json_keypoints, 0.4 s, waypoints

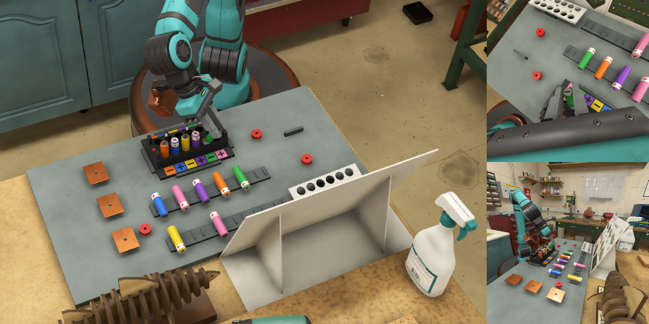R 632 -167 106, 31 43 -85, 82 -58 1, 18. Base. Camera 1774 -478 1411, -61 20 -77, 26 96 5
{"arm": {"points": [594.5, -218.7, 207.0, 616.2, -155.7, 105.4, 647.3, -177.5, 105.6]}, "base": [0.0, 0.0, 0.000]}

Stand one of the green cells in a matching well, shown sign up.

{"arm": {"points": [612.4, -195.9, 223.1, 612.9, -163.6, 106.1, 642.3, -184.3, 106.1]}, "base": [-0.1, 0.0, 0.000]}
